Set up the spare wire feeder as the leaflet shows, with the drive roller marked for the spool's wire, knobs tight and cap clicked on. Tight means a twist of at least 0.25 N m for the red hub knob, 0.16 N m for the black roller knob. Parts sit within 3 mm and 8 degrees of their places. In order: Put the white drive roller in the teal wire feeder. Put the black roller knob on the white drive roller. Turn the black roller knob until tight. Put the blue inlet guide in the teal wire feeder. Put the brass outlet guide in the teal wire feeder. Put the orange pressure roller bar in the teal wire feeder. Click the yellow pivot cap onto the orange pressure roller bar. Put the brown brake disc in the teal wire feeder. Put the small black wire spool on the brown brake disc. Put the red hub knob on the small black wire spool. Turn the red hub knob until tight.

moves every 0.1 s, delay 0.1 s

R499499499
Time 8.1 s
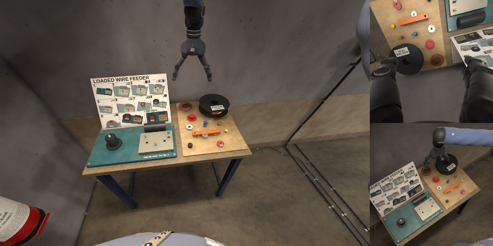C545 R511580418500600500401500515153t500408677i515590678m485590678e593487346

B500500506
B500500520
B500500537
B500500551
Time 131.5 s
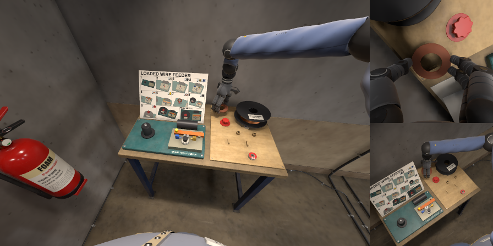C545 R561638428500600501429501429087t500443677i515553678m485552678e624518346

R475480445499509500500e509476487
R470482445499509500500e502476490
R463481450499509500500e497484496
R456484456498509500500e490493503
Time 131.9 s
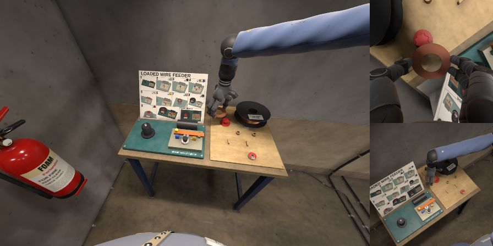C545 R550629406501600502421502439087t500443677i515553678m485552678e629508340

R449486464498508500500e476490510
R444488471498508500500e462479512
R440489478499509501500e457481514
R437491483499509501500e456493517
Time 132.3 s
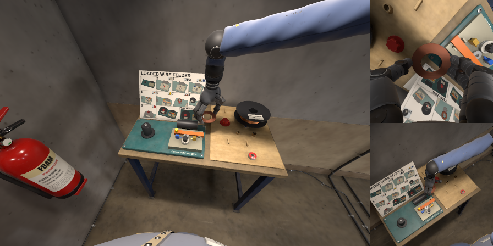C545 R533624392501600501414501448087t500443677i515553678m485552678e619501343

R436492488499509501500e453502520
R436494492499508500500e451504520
R436494494500508500500e450504518
R436495494500509501500e449503515
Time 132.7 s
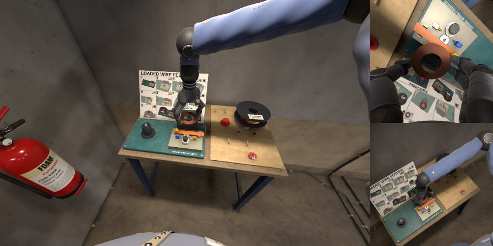C545 R503620385501600500408501462087t500443677i515553678m485552678e599498350

R436494494500509501500e448505513
R436494494500508500500e444497508
R436495494500508500500e439488502
R436495494500509500500e441493501
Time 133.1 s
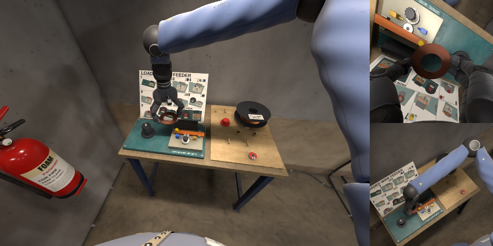C545 R476618383501600500403501474087t500443677i515553678m485552678e575498355

R441502495501508501500e448507504
R451514496501507501500e457519507
R467521497500505501500e470521507
R484521498
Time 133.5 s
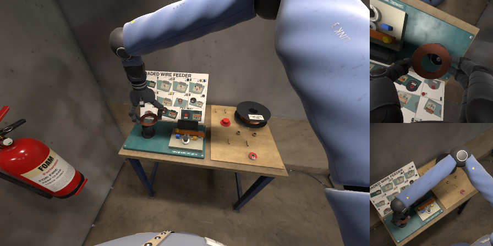C545 R455619382501600500401501485087t500443677i515552678m485552678e552499356

R496515499501501501500
R500508499
R501503499
hold
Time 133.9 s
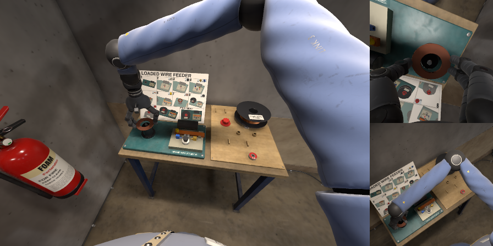C545 R448627381501600500401501489087t500443677i515552678m485552678e547504358

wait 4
R500499499
hold
hold
R501500499
R502501499
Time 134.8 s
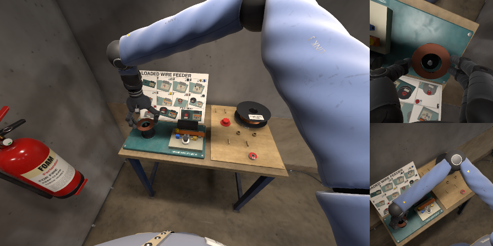C545 R448628381500600500401500488087t500443677i515552678m485552678e548504358

R502502499
R502502499501500501500
R501503499
R500505500
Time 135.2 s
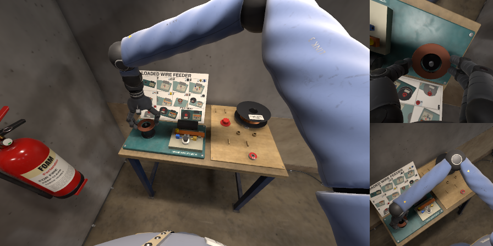C545 R449629381500600501401500488087t500443677i515552678m485552678e549505358

R499510500
R499514499
R500518499
R500520499
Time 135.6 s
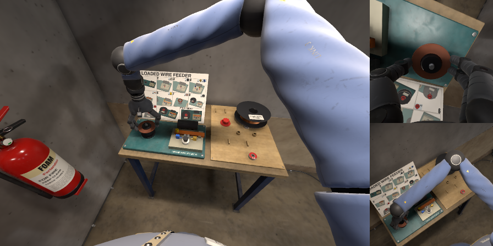C545 R449634381499600501401499488087t500443677i515552678m485552678e549508359

R500518499e497511503
R500515499
R500511499
R500508499
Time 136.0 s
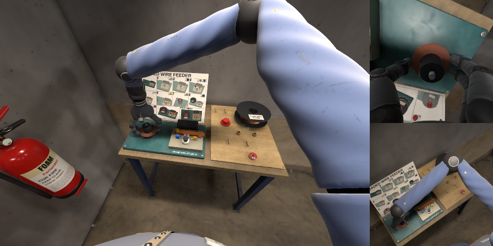C545 R449642381499600501401500488087t500443677i515552678m485552678e548513361

R500504499
R500501499
R500500499
hold
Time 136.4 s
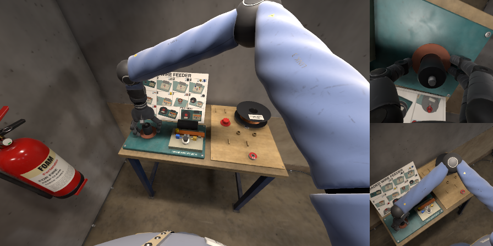C545 R449644381499600501401499488087t500444677i515553678m485552678e548515361

hold
Rt500511500i500491500m500490500
Rt500504500i500497500m500497500
Rt500499500i500501500m500501500
Rt500498500i500502500m500502500
Rt500497500i500503500m500503500
R499499499t500496500i500504500m500504500
Rt500492500i500510500m500510500
Rt500494500m500508500
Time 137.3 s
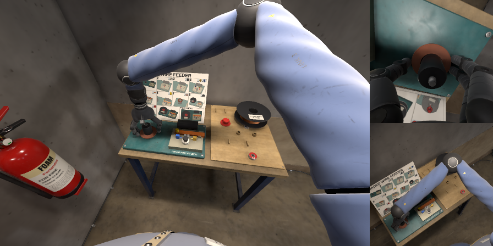C545 R449644381499600501401499488096t500439677i515557678m485557678e548515361

hold
Ri500502500
hold
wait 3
R500490499
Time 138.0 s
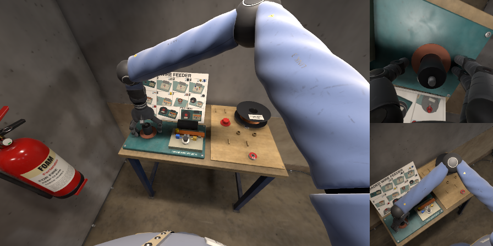C545 R449644381499600501401499488108t500434677i515565678m485564678e548515361

R500481499
R500475499
R500475499
R499475499e501485495
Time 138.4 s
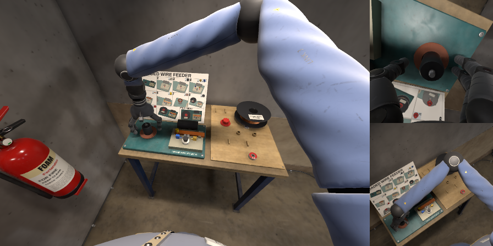C545 R449639381499600501401499488108t500434677i515565678m485564678e549511360

R500474500e502484495
R506470500e509483495
R516468502500501501500e521483495
R535477505500502502500e542488496
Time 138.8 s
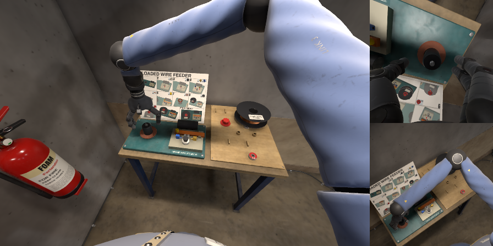C545 R450629381499600501401499488108t500434677i515565678m485564678e551503358

R553488508500503503500e560495497
R563494510500503504500e570500496
R564496510500503504500e572503493
R562498509500504504500e570505489
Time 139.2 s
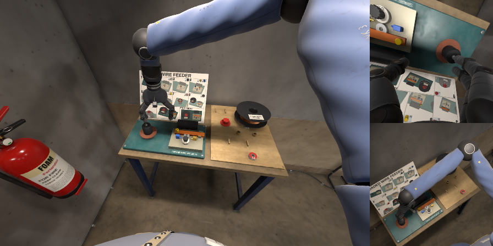C545 R470620385495600502400495492108t500434677i515565678m485564678e574499356

R561498509500504504500e567507486
R561497509501503504500e565506482
R561497509501503503500e563505479
R562498509500504503500e561508477
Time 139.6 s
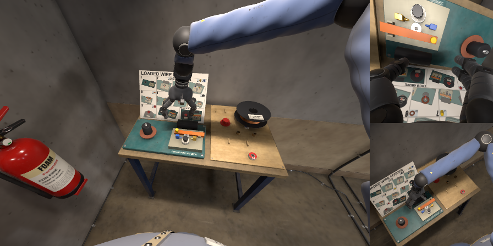C545 R496619389488599503401488497108t500434677i515565678m485564678e604501350

R561498510500504504500e559509474
R561498510500504504500e557510472
R561497509500503504500e554510470
R561497509500503504500e551510468
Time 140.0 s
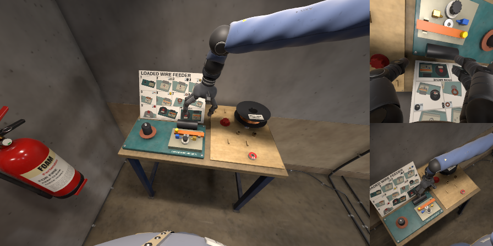C545 R520619393483598505402483502108t500434677i515565678m485564678e629504338

R561497509500504503500e546511468
R561498510500504503500e544512467
R561497510500503504500e541511466
R561497510500503504500e537511467
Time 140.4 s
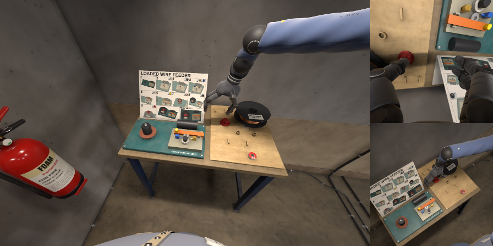C545 R550618398476597506403476507108t500434677i515565678m485564678e650508324

R561497510500504503500e533512469
R561497509500504503500e530512470
R561497509500504504500e527512471
R561497509500503504500e523510473
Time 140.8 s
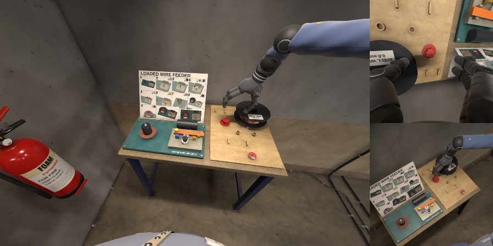C545 R576618403470595507405470512108t500434677i515565678m485564678e665512310

R561498510500503504500e519508476
R561498510500504503500
R559500510500504503500
R552508508500503503500
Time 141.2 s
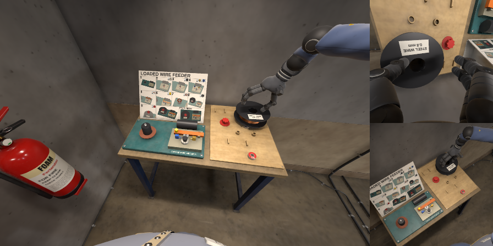C545 R600617407465593508408464516108t500434677i515565678m485564678e674516299

R541517506499503503500
R524520503e503511500
R509517501
R500510500
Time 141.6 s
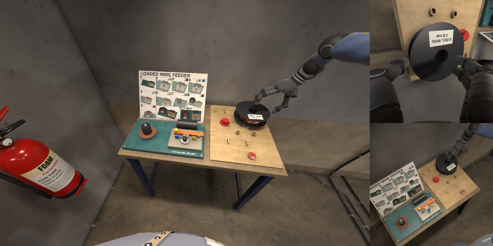C545 R621624410460591508411459521108t500434677i515565678m485564678e677521296

R498505499
hold
hold
R499499499
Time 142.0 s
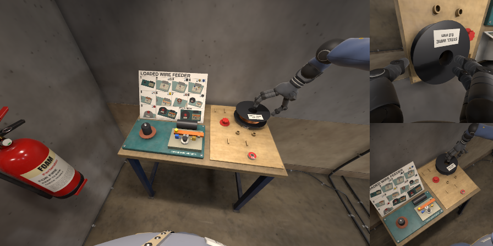C545 R621627410461592509411460521108t500434677i515565678m485564678e677523296

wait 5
R498498499
hold
R498498499
hold
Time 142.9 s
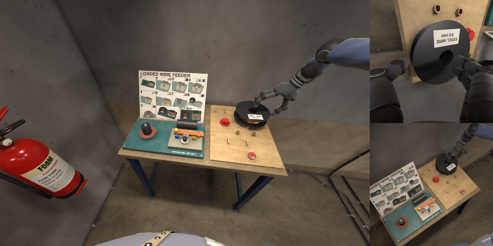C545 R621627410461592509411460521108t500434677i515565678m485564678e677523296

hold
R499505498
R500512498501500501500
R500512498
R499507499t500505500i500496500m500496500
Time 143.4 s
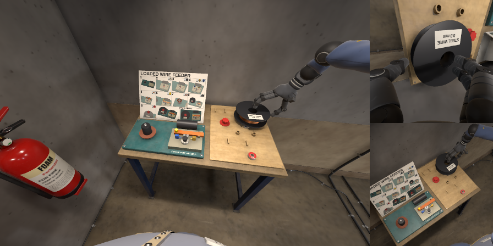C545 R621629410461592509411460521108t500434677i515565678m485564678e678524296

R496502500t500506500i500495500m500495500
R493501500t500509500i500492500m500492500
R492501501t500509500i500488500m500489500
R493503501t500507500i500488500m500488500
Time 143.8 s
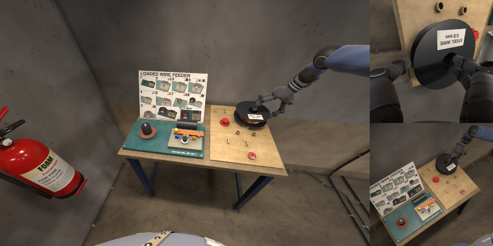C545 R621632410460591510411459521099t500439677i515561678m485560678e678526296

R495503500t500505500i500488500m500488500
R496504500t500505500i500488500m500488500
R497504500t500508500i500490500m500495500
R498505499t500511500i500495500m500495500
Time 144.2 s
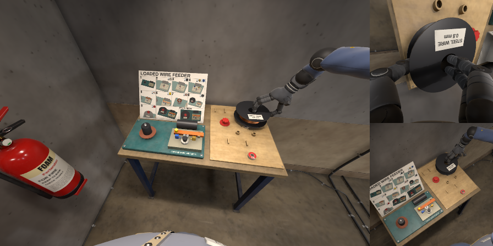C545 R618634411460591509411459521077t500447677i515547678m485546678e677527297

R499505499t500512500i500495500m500495500e498502504
R499505499t500511500i500495500
R498504499t500497500i500495500m500501500
R499503499i500495500m500501500
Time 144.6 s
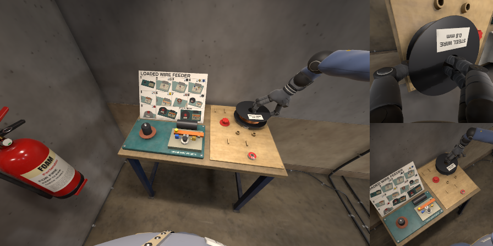C545 R618637411460591510411459521056t500461677i515540678m485540678e677527298

R499503499t500504499i500497499m500497499
Rt500513498i500492498m500490498
Rt500520496i500486497m500484497
Rt500518495i500484496m500482496
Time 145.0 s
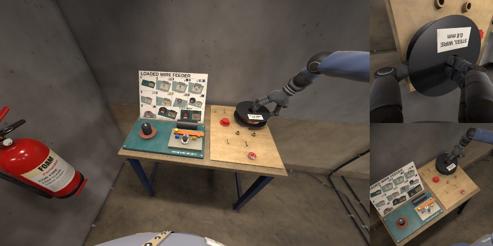C545 R618638411460591510411459521050t500466675i515537678m485539678e677528299

Rt500516495i500482496m500480496
hold
Rt500515496
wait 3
R498488498
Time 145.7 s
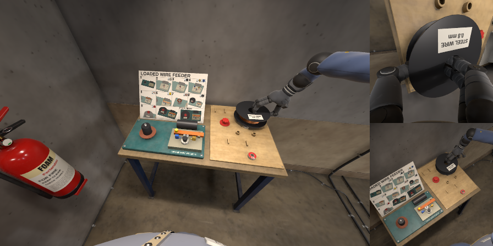C545 R618639411460591510411459520045t500470675i515536678m485537678e677528298

R494478496
R478471489
R461468482501500501500t500519494i500485496m500485496e502491493
R450470476501501502500e503493492
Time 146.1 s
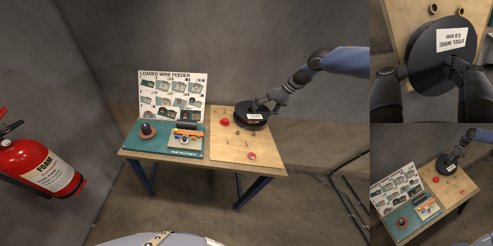C545 R614634408461592509411460521045t500466676i515533678m485534678e677526296

R449470474e503496493
R449474475e502500496
R449478476501500504500e500501499
R448482476e499500501
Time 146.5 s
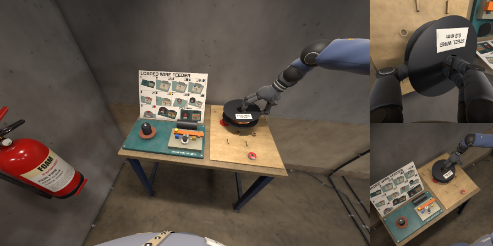C545 R590624397463592510411461522045t500467676i515534679m485535679e678522295

R447481477501501504500e497500504
R445482479e495500508
R445483481500501505500e493501511
R444484483e489498515
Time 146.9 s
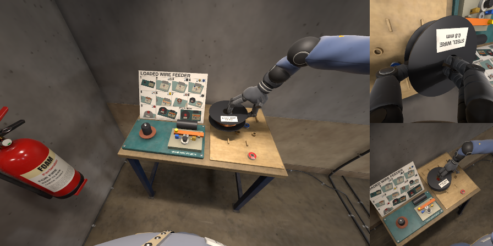C545 R567620388462592511411460523045t500467676i515534679m485535679e674520299

R445486485501500504500e486498518
R443487487501500504500e484499521
R443488489501501504500e482500523
R443488491501501504500e479500525
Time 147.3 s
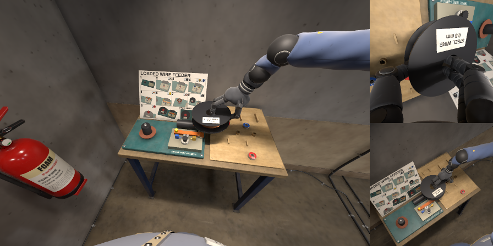C545 R543616382461591511412459525045t500467676i515534679m485535679e666516310

R443489493e476500527
R442490495501501505500e473500527
R442491496e471501527
R442491496e468502528
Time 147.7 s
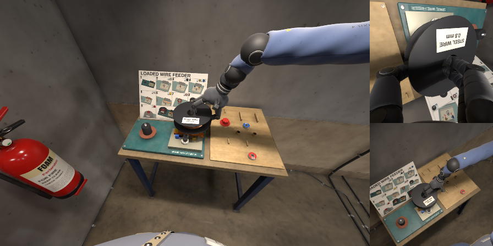C545 R522615380460591512413459526045t500467676i515534679m485535679e652513324

R442491496e466502528
R442491497502501504500e465502526
R442492496e463503525
R442491496501501504500e462504524
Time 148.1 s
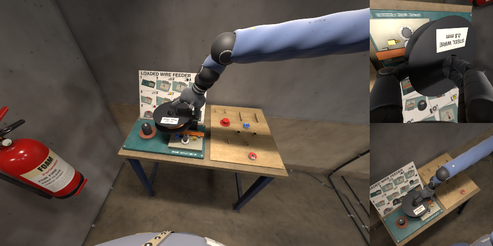C545 R494614379460591513413458527045t500467676i515534679m485535679e633511339

R443491497501501504500e461504522
R444492497e461504520
R447494496502501504500e461507518
R458500497e472510514
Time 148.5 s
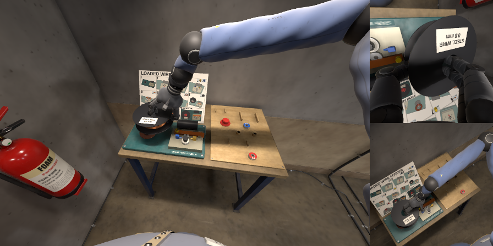C545 R470613378460590513414457528045t500467676i515534679m485535679e611510350

R473508498e484515510
R489509499501500504500e499516505
R498506499e507513501
R502501499e511510499
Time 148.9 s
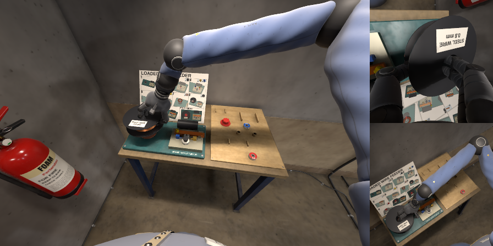C545 R460618377459590514414457528045t500467676i515534679m485535679e599513355

R501498498e510509499
R500496499e510508499
R500495499502500504500e509507498
Re509506499
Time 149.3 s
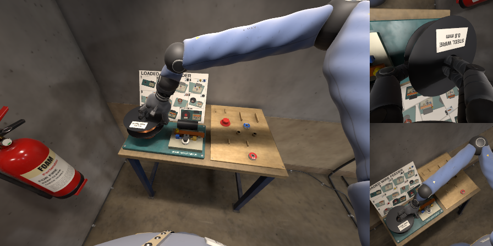C545 R460620377458590514415456528045t500467676i515534679m485535679e599514356

R500494499501500505500
R500494498
hold
hold
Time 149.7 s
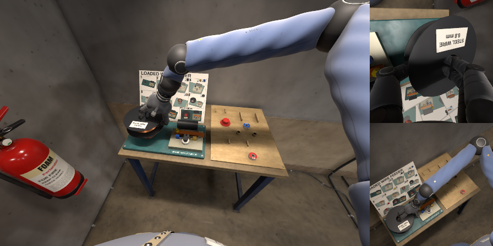C545 R460620377456589514416454528045t500467676i515534679m485535679e601516355

R499495498502500504500
R500497498
R501498498501500504500
R500498499501500504500e505507499
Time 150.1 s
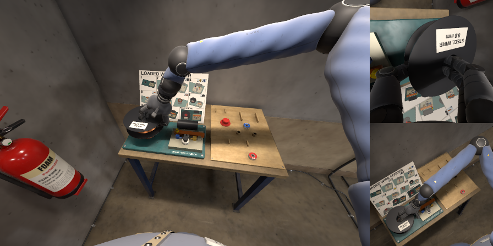C545 R460621377455588515416453528045t500467676i515534679m485535679e602517355

R500499498501500504500e503507499
R500499498
R501499498
R501498499
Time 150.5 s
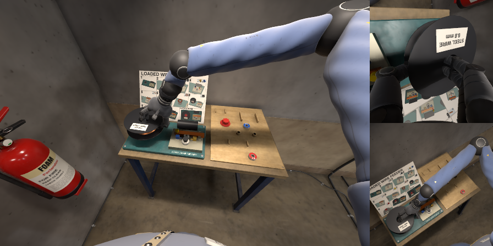C545 R460624377454588515417452528045t500467676i515534679m485535679e603518356

R500499499
R500500499
R499499499
R500498499
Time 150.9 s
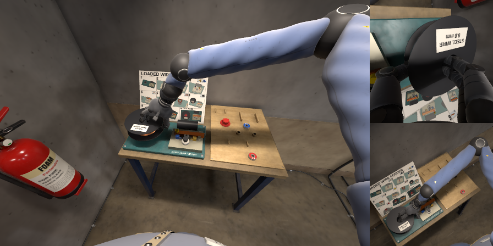C545 R460626377454588515417452528045t500467676i515534679m485535679e603520356

R500498498
R500499498
R500499498
R500498499
